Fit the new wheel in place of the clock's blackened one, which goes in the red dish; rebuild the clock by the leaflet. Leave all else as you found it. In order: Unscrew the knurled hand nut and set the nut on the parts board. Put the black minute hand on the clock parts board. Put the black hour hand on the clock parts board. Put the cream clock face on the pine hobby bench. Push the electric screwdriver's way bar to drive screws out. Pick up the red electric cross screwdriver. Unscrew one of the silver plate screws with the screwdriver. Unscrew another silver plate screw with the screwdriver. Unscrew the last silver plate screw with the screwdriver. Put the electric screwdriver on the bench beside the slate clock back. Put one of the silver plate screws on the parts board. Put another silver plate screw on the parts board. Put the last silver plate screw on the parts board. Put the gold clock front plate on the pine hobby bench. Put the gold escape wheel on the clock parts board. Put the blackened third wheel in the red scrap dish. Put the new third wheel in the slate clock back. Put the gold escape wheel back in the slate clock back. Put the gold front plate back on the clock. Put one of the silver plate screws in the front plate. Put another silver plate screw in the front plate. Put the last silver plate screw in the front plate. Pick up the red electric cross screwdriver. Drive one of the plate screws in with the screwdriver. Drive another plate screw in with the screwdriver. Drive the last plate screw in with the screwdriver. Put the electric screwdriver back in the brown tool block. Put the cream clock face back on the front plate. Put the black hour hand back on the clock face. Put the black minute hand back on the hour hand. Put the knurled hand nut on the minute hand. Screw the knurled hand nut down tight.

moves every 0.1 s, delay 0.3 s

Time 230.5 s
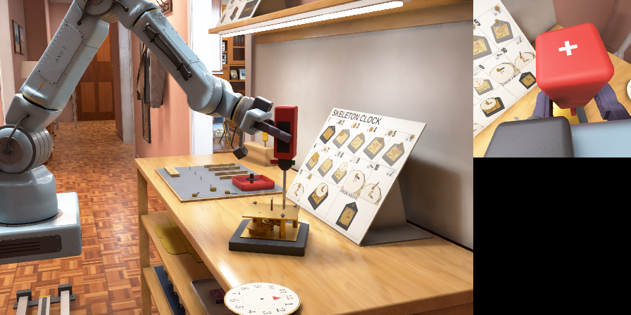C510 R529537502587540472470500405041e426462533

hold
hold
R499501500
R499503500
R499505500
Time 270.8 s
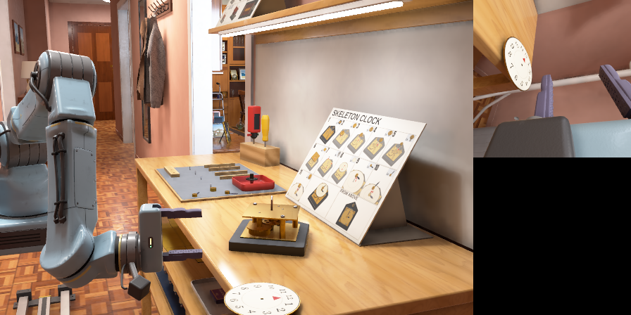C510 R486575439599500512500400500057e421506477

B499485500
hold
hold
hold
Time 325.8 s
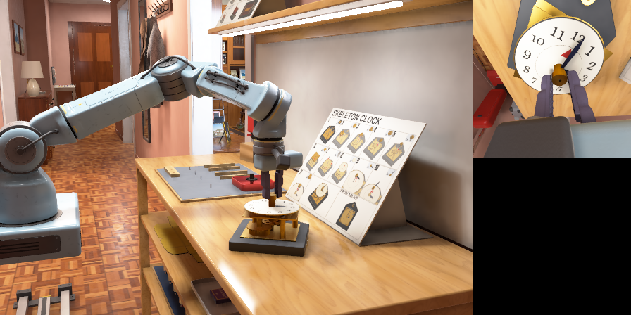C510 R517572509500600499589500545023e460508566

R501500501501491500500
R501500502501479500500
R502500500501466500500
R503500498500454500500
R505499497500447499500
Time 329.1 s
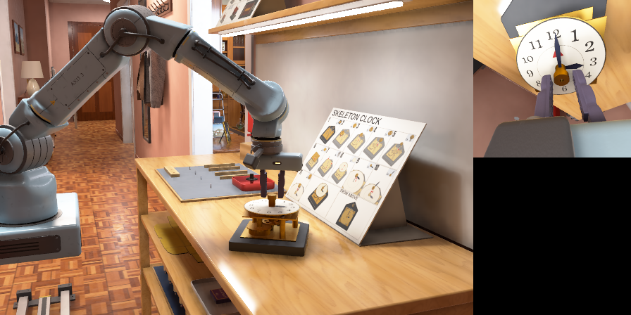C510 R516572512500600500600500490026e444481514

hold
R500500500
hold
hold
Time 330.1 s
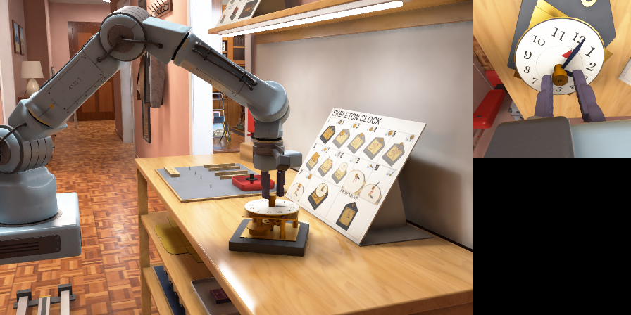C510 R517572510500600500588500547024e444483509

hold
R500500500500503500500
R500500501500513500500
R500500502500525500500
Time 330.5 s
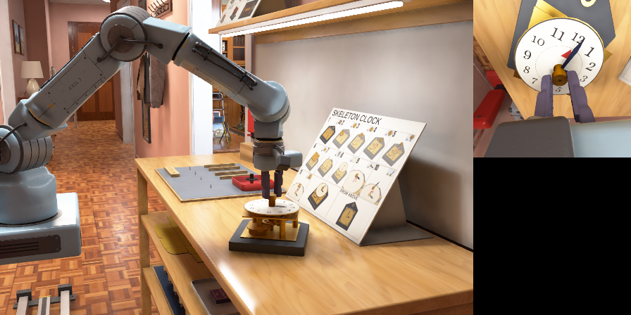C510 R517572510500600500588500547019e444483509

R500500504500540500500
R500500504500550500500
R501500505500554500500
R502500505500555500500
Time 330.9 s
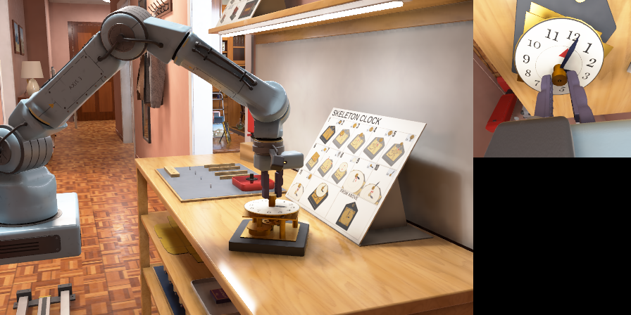C510 R517572511500600500596500529019e444483511

R503500504500555500500
R503500504500556500500
R504500503500555500500
R504500503500555500500
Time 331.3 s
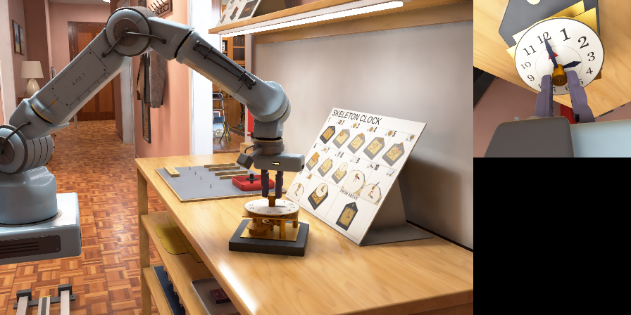C510 R517572512500600500588500453019e446481518

R505500502500556500500
R505499501501555500500
R505499500501555500500
R504500500500554500500
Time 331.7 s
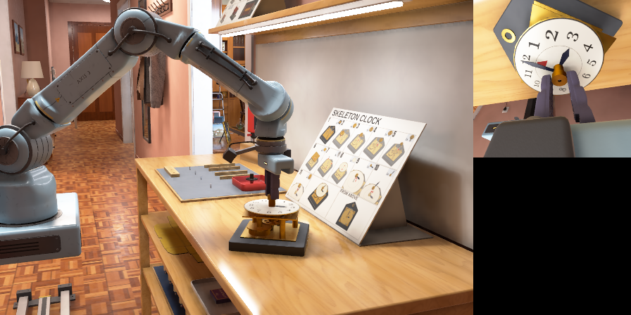C510 R518572513500600500523500403019e448482526

R504499499500555500500
R503499499501555500500
R503499498501556500500
R502499498501556500500
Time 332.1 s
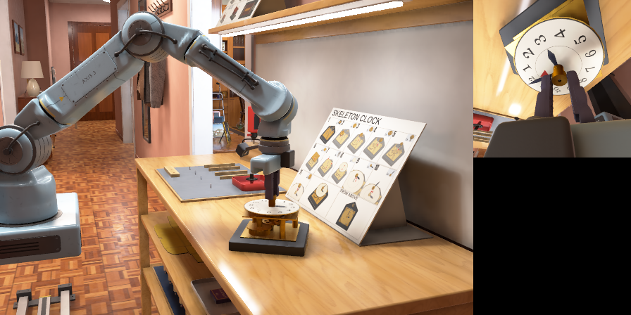C510 R520572513500600500443500418019e450484534

R501500498501555500500
R500500498501554500500
R499500499501555500500
R498500499501555500500
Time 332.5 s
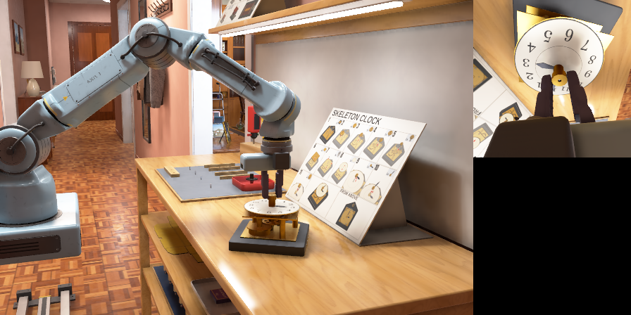C510 R521572511500600500401500488019e453488540

R498500500501556500500
R497500501501555500500
R497500501501556500500
R497500502501555500500
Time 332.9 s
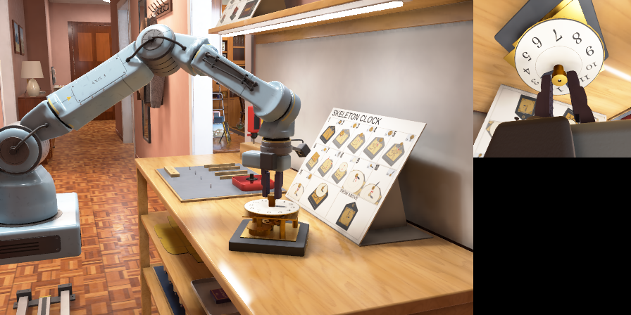C510 R521572509500600500424500565019e455491547

R496500503501556499500
R497500505500556499500e504517523
R497500506501556500500e505520523
R498500506501552500500
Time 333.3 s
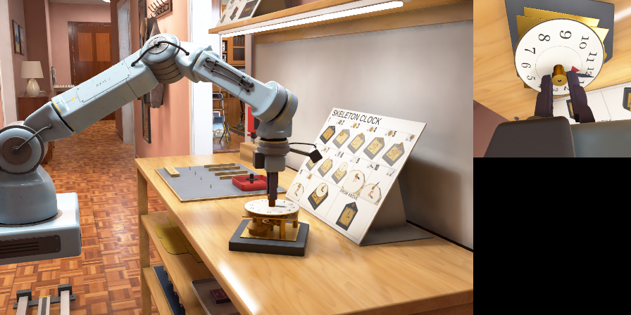C510 R519572508499600500497500600018e457496555

R499500506501542500500
R500500506500529500500e503515513
R500500505500516500500e502511509
Re501505504
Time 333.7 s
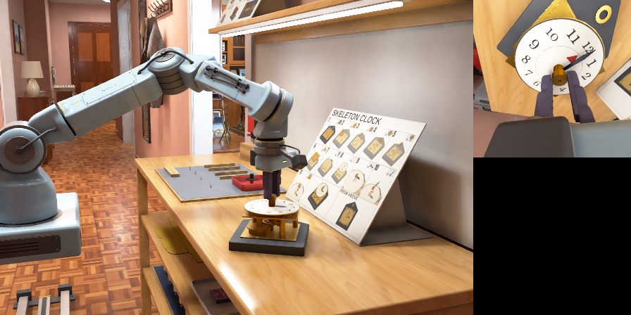C510 R517572509500600500572500569018e459504563

hold
hold
R500500501500500500500
hold
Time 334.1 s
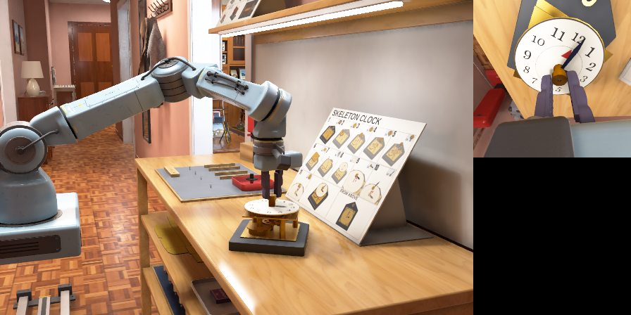C510 R517572509500600499589501546018e460508567

hold
R500500501
R500500500500500500500
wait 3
R500500500500500500500
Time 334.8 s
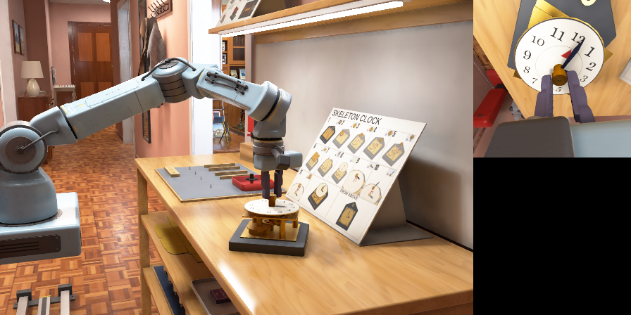C510 R517572509500600499589501545018e460509567

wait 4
R500500500500499500510
R500500500500499500507
hold
hold
R501500500501492500500
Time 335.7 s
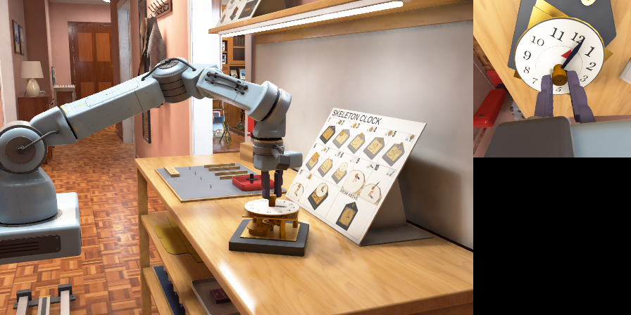C510 R517572509500600499589501545021e460509567

R501500501502479500500
R502500500501465500500
R504500498500452500500
R505500497500444500500
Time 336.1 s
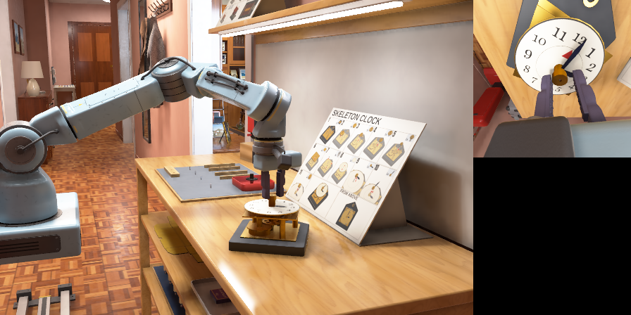C510 R517572509500600499585500552026e460508567

R507500498501441500500
R507500500501441500500
R507500502500440500500
R505500503500447500500
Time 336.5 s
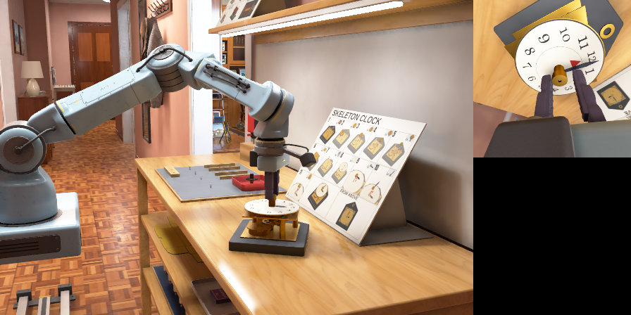C510 R518572508500600499530501595026e458501561

R503500503501460500500
R501500503501474500500
R500500502500488500500
hold
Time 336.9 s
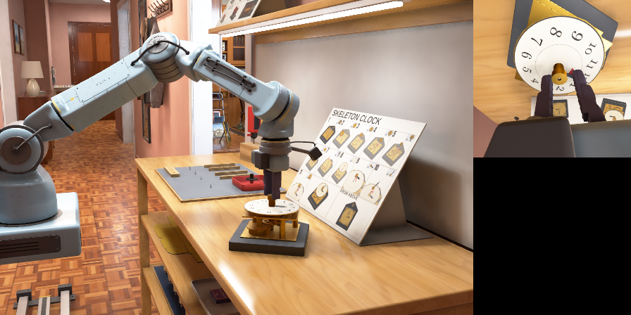C510 R520572509500600500452500588026e457495552

hold
R500500501501499500474
R499500502
hold
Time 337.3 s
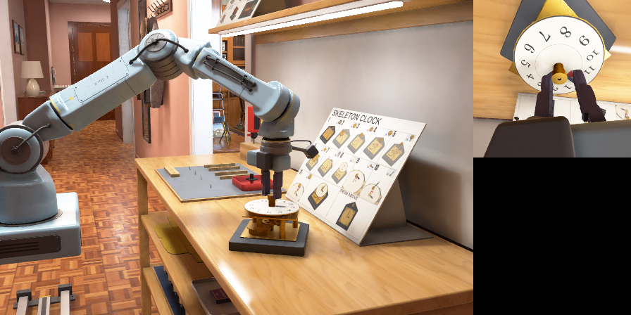C510 R521572509500600500439501579026e456493550

hold
R499500501500500501500
R498500501500508501500
R498500501500520500500
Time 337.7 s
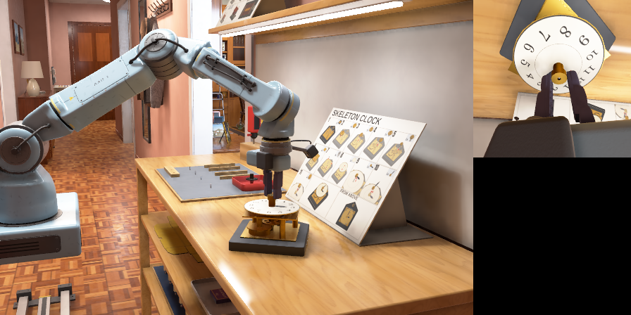C510 R521572509501600500438500579018e456493550

R496500500501536500500
R495500501501549500500
R494500502501556500500
R494500503501557500500
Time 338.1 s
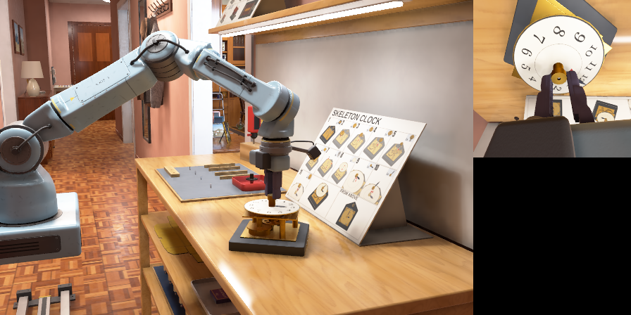C510 R520572509500600500456500590018e456494552

R494500505501558501500
R494500506501558501500
R496500507501550500500
R497500508501537500500e503517516
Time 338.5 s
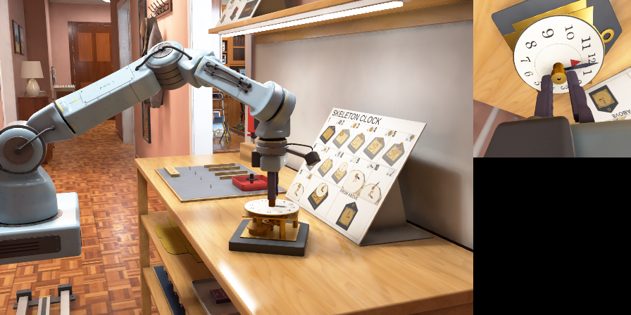C510 R519572508500600499537500593018e458499559

R498500507501522500500
hold
hold
R500500501500500500500
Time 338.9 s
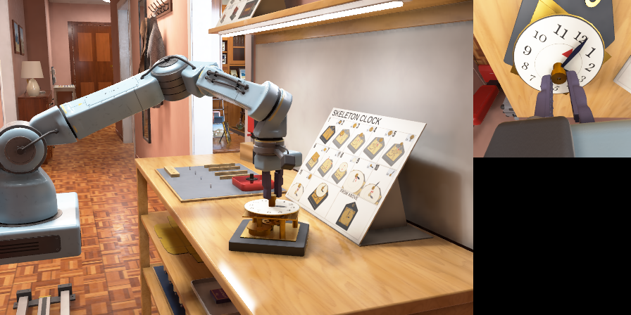C510 R517572509500600499587500550018e460507566

hold
hold
hold
hold
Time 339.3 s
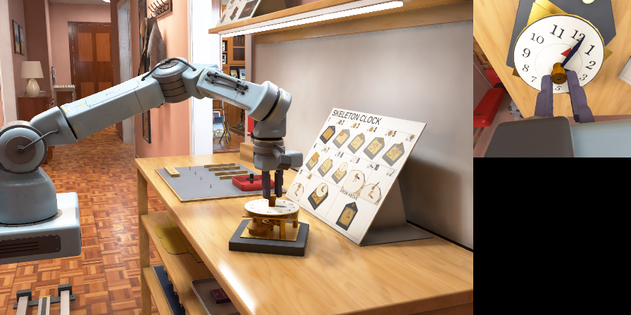C510 R517572509500600498589500546018e460509567

R500500500500500500500
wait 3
R500500500500500500510
R500500500500500500508
hold
hold
R500500501501495500500
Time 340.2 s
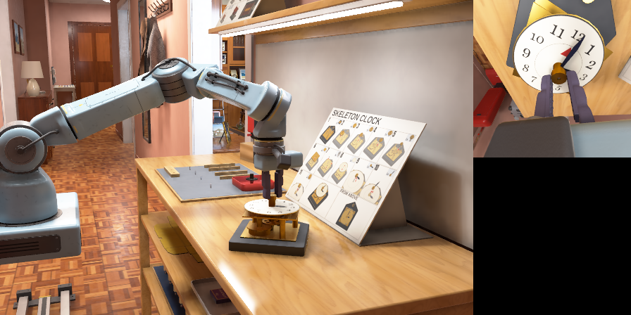C510 R517572509500600498589500546021e460509567

R500500502502483501500
R501500502501470501500
R502500499500456500500
R504500498501445499500
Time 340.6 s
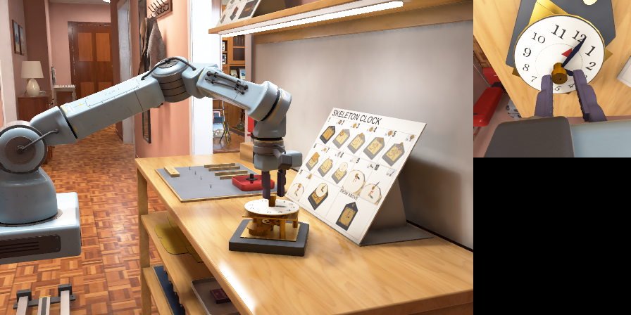C510 R517572509500600499586500552026e460508566

R507500498501441500500
R507500499500441500500
R507500501500441499500
R506499502500446499500
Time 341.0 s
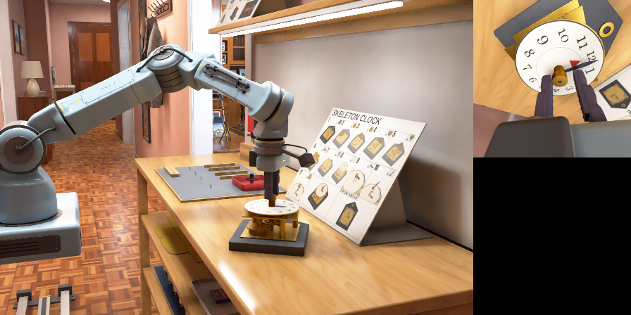C510 R518572508500600500534500594026e458501561

R504499503500458500500
R502499503500472500500
R501500502500487500500
hold
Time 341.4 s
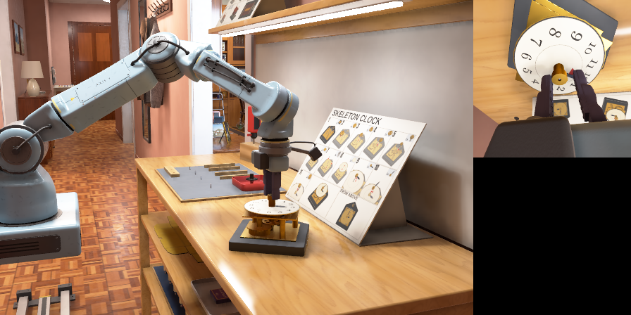C510 R520572509500600500453500588026e457495552

hold
hold
R499500501500500500474
hold
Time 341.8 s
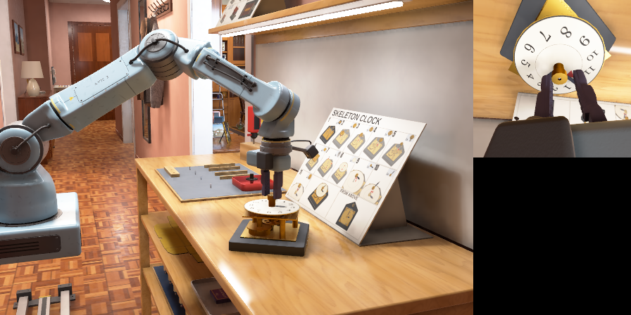C510 R521572509500600500438500579026e456493550

R499500502
hold
hold
hold
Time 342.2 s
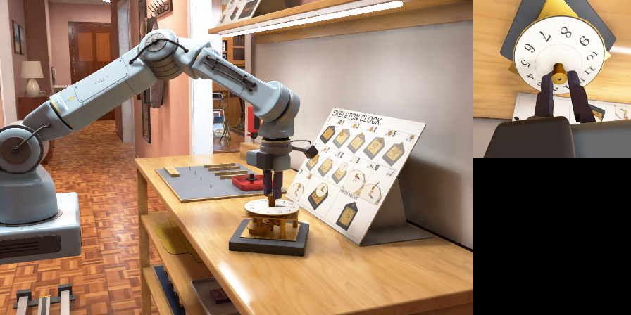C510 R521572509500600500438501578019e456493550

R499500501501505500500
R498500501501516500500
R497500500501530501500
R496500500501544501500
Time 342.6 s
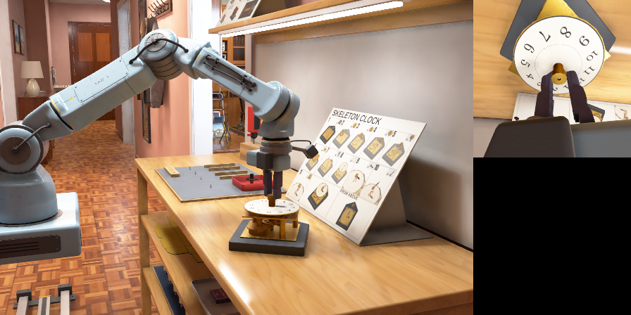C510 R521572509500600500439501579018e456493551

R495500501501554500500
R494500503501558500500
R494500504501559500500
R494500505501558501500
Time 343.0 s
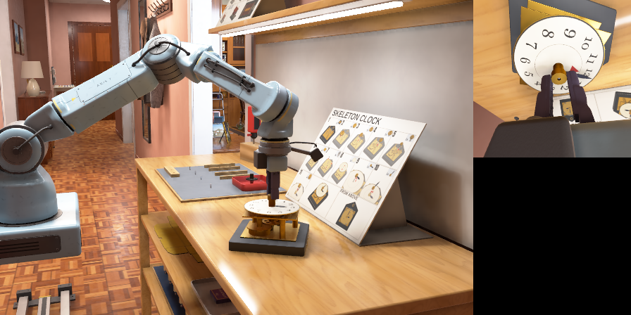C510 R520572508500600500485500599018e457496554

R495500507501554501500
R497500507501544500500e504519518
R498500507501529500500
R499500506501514500500
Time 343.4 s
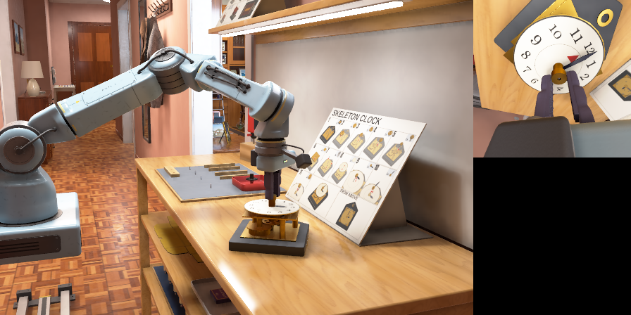C510 R518572508500600500566500575018e459503562

hold
hold
R500500501500500500500
hold
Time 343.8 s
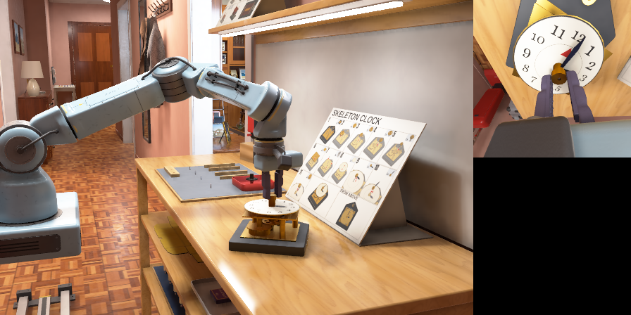C510 R517572509500600500588500547018e460508566

hold
hold
R500500500
hold
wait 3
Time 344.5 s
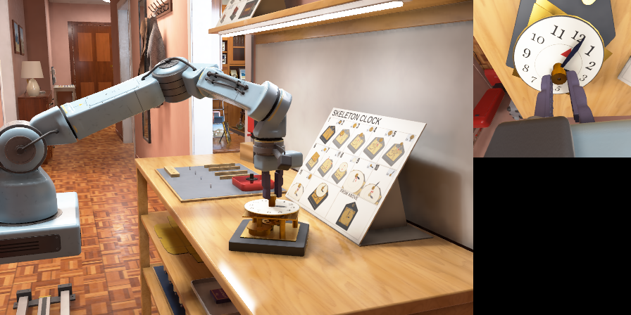C510 R517572509500600499588500547018e460509566

R500500500500500500510
R500500500500500500507
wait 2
R500500501501495500500
R500500502501483500500
R501500501500469500500
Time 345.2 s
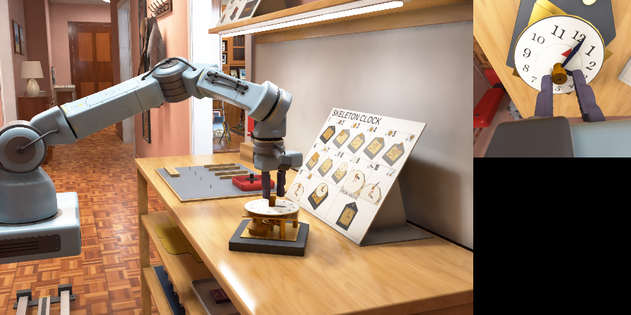C510 R517572509500600499588500547025e460509566

R503500499500455500500
R505500498500446500500
R507499498500442499500
R507499499500441499500
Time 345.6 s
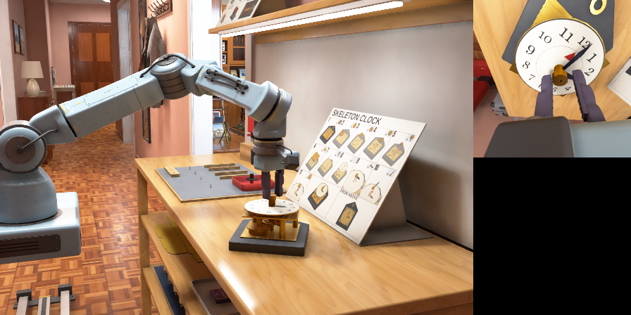C510 R517572509500600500574500567025e459505565

R506499501500442500500
R505499503500447500500
R504499503500459500500
R502499503500473500500
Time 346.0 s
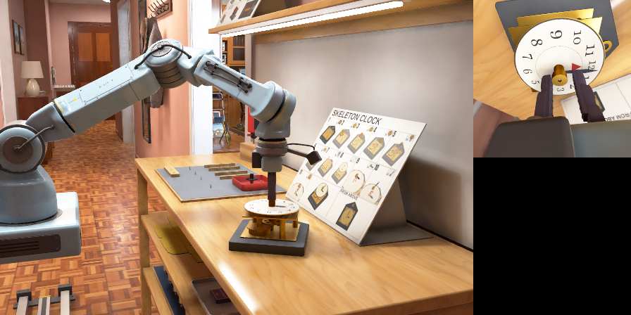C510 R519572508500600500499500600025e458498556

hold
R500500502501497500500
hold
hold
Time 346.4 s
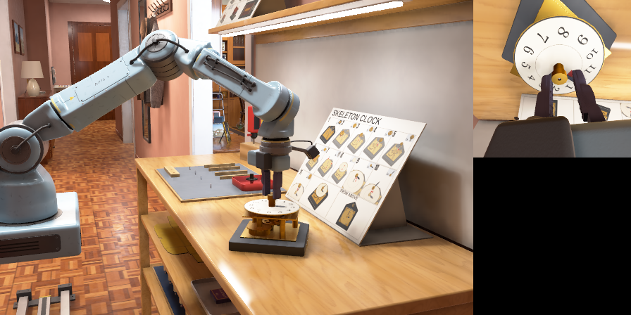C510 R521572509500600500440500580025e456493551

R500500501500501500474
hold
R499500502
hold
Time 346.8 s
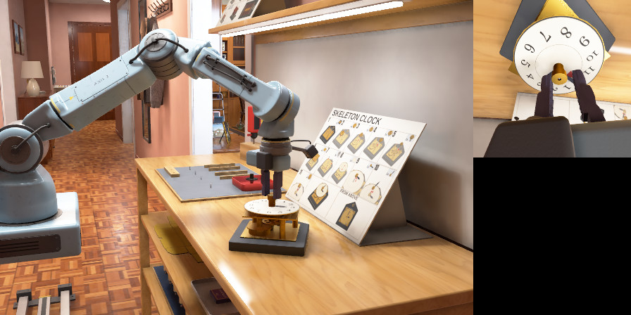C510 R521572509500600500438500578025e456493550

hold
hold
R499500501500506500500
R498500501500518501500
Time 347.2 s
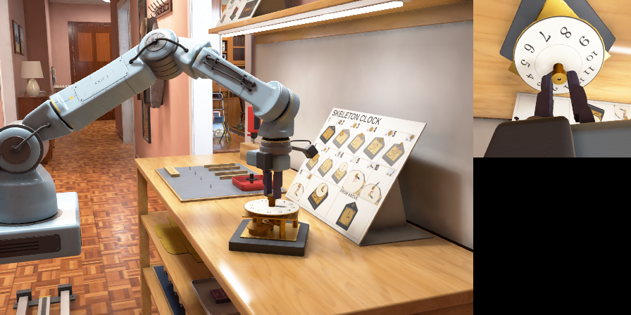C510 R521572509500600500438500578018e456493550

R497500500501532501500
R496500501501546500500
R495500501501555500500
R494500503501559500500
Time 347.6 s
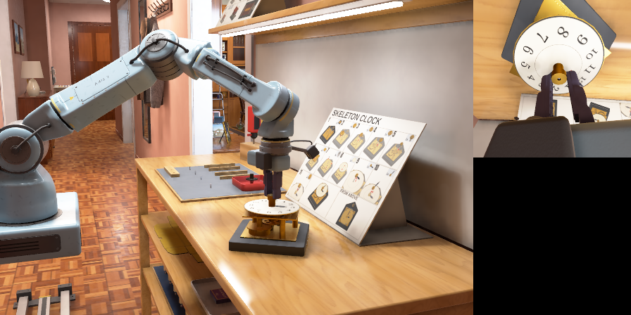C510 R520572509500600500447500585018e456494551

R494500504501560500500
R495500506501560500500
R496500507501553500500
R497500507501542500500e504519517
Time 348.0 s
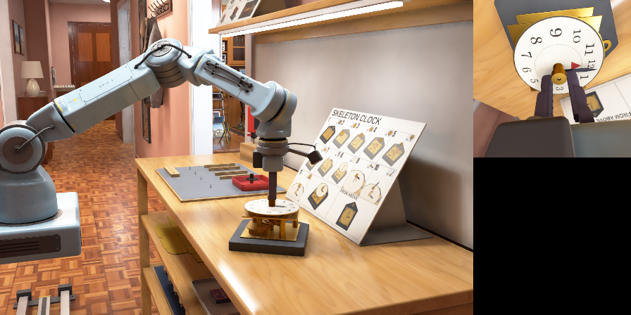C510 R519572508500600500520500598018e458499558

R498500507501527500500e503514512
R499500506501513500500e501506506
Re500501502
hold
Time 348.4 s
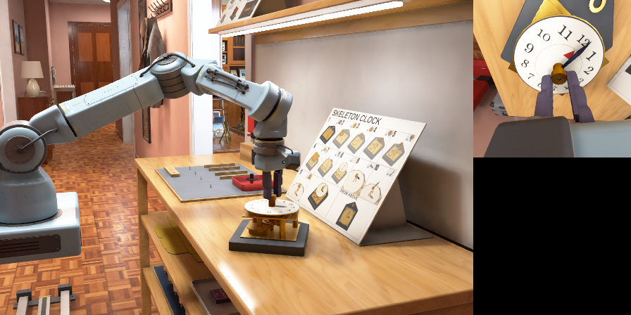C510 R517572509500600500582500557018e460507565

hold
R500500503501501500510
R500500500501501500508
R499499499
R499497499
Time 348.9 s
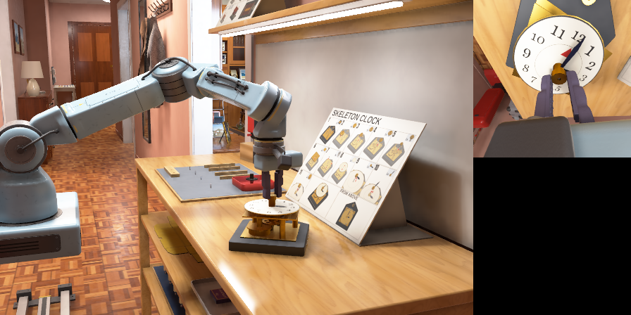C510 R517572509500600499588500548018e460508567

R498488499
R497479500
R491471504
R482468510
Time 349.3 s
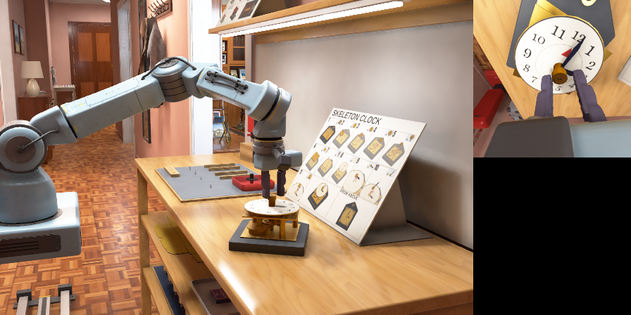C510 R517571509500600500588500547026e460508566

R470470517e478477524
R461472522e473480533
R457474524e469478533
R458475522
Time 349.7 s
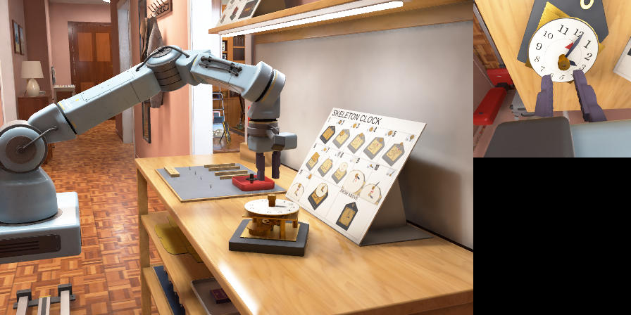C510 R512560511501600500588499547026e455500568

R466480518
R476485514
R487492507
hold
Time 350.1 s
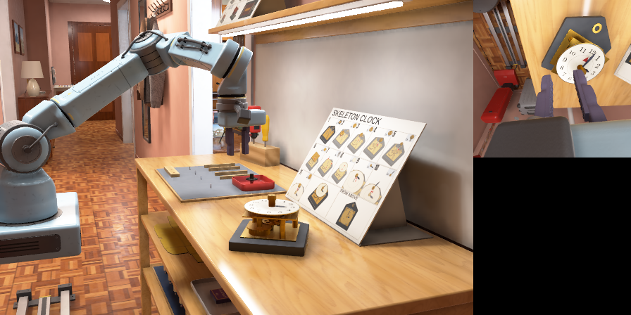C510 R495548520501600500588499547026e442490582

hold
hold
hold
hold
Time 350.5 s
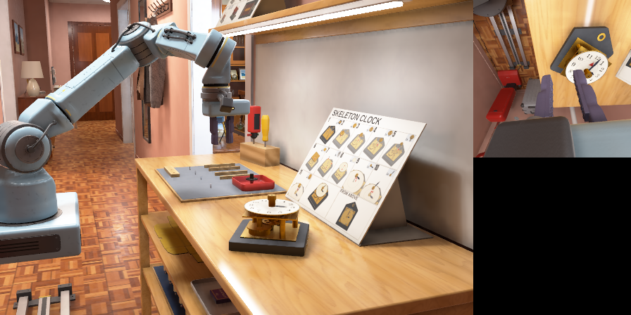C510 R488544524501600500588499547026e436486586

R510506496500487500500
R521512490500473500500
R529516485499461500500
R532518484499453500500
R535520484500448500500
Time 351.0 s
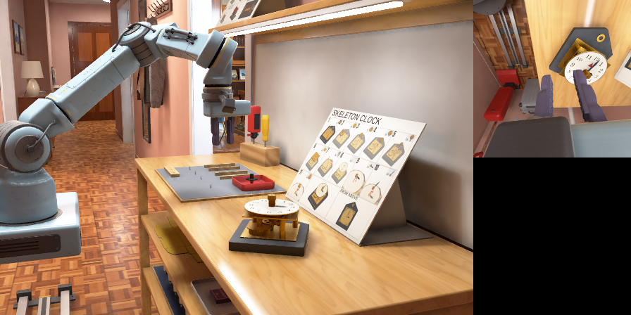C510 R490545524500600500585500553026e437485584

R535520483500447500500
R534519484500447499500
R533518485500450499500
R529515486500460499500
